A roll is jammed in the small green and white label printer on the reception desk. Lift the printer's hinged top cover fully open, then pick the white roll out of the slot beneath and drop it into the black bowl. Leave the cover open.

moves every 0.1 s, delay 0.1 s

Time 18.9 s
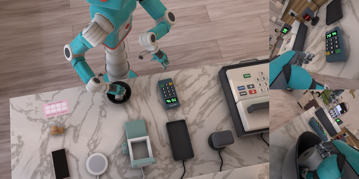C570 R477823366526597500597474501033t510510582i513553583m503553582r492552581l482552572e422792408 L525794392500600500418500557063t510508581i514431582m503430583r492430580l481431568e534780445

R500500501
Rt501522494i501487498r499496499
hold
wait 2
R499499500
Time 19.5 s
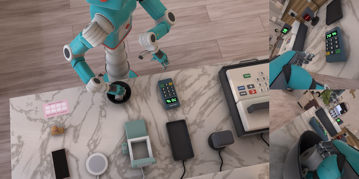C570 R477823366526597500597474501033t510509582i515553583m503552582r491552580l482552572e422792407 L525794392500600500418500557063t510508581i514431582m503430583r492430580l481431568e534780445

hold
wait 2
Rt501512498i500494499m500497499r500498500
Rt500500501i500499500m500499500r500499500
Rt500498500i500502500m500502500r500502500l500502500
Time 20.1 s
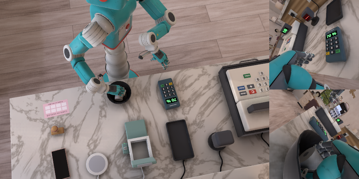C570 R477823366526597500597474501035t510508582i515553583m503553582r491552580l482552572e422792407 L525794392500600500418500557063t510508581i514431582m503430583r492430580l481431568e534780445

Rt500497500i500504500m500504500r500505500l500503500
Rt500493499i500509500m500508500r500508500l500506500
Rt500494499i500506500m500506500l500506500
Rt500497500i499502500m500503500
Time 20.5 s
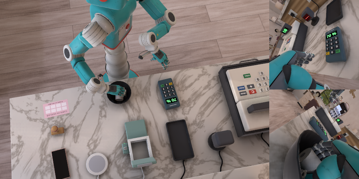C570 R477823366526597500597474501046t510503582i515560583m503559582r491558580l482557572e422792407 L525794392500600500418500557063t510508581i514431582m503430583r492430580l481431568e534780445

Rr501501500l500503499
R500493501
R500481501
R500469501
